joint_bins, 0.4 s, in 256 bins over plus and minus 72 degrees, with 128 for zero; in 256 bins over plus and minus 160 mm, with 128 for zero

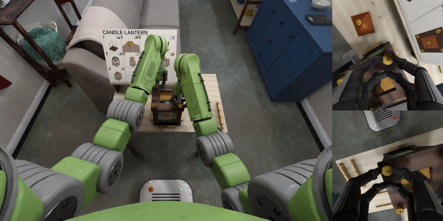R joints -16 -2 60 57 117 151 59, 514 -78 1009, 0 0 -100, 27 96 0, 19, tips 18 -18 146, 18 17 146, -18 6 142, -18 -7 142. L joints -16 30 40 34 133 129 -61, 621 40 1011, 1 0 -100, 86 -51 0, 19, tips 19 18 147, 18 -17 147, -18 -6 143, -18 7 143. Torso joints 813. Base. Camera 102 0 1643, 50 0 -87, 0 -100 0

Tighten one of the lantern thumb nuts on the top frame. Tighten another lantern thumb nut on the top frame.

129 128 126 131 126 130 152 6 128 140 121 128 112 117 128 113 119 128 144 119 128 128 127 128 128 127 128 41 128 138 132 127 113 134 128 124 130 128 133 130 130 128 128 128
